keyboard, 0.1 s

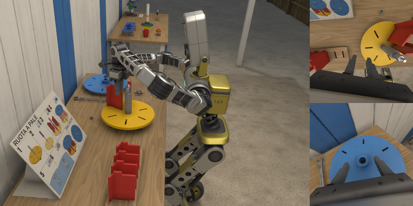R -268 816 1792, -69 67 28, 38 0 92, 74. L -138 652 1242, 0 100 0, 34 0 94, 30. Base. Camera 1766, 3 50 87, 100 -6 0

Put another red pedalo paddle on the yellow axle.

L> d7 f3 s28 q2
